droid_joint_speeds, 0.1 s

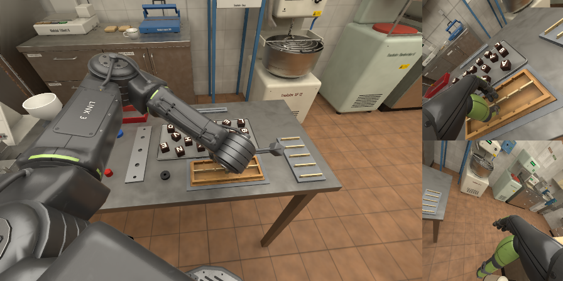R joints 143 78 -97 102 95 -98 24, 391 -413 348, 0 0 -100, 100 0 0, 96, tips 15 -12 123, 21 106 124, 4 106 125, -13 107 122, -28 104 102. L joints 97 32 -110 129 57 -99 132, 404 136 28, 0 0 -100, -83 -56 0, 14, tips 15 -32 125, 24 -62 126, 7 -61 126, -10 -40 60, -21 -39 55. Torso joints 400. Base. Head 27 47. Camera 93 34 489, 61 31 -73, 45 -89 0

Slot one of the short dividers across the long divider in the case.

[0.00, 0.00, 0.00, 0.00, 0.00, 0.00, 0.00, 0.00, 0.000, 0.000, 0.000, 0.000, 0.000, 0.000, 0.000, 0.000, 0.000, 0.000, 0.000, 0.000, 0.000, 0.000, 0.000, 0.00, 0.00, 0.00, 0.00, 0.00, 0.00, 0.00, 0.85, 0.000, 0.000, 0.000, 0.000, 0.000, 0.000, 0.000, 0.000, 0.000, 0.000, 0.000, 0.000, 0.002, 0.002, 0.009, 0.000, 0.000, 0.000, 0.00, 0.00, 0.00]
